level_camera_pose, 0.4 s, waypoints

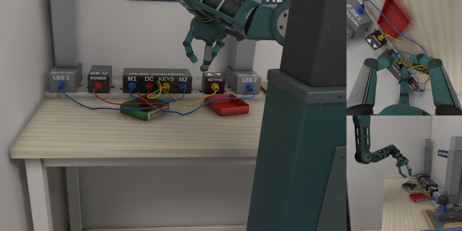R 92 238 994, -4 90 43, -82 21 -53, 30, tips 0 -24 153, 20 12 153, -20 12 152. Base. Camera 1189, 2 38 93, 100 -4 0
R523559498496590543418521447030t500500500i500500500m500500500 B500500500

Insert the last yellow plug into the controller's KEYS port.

done
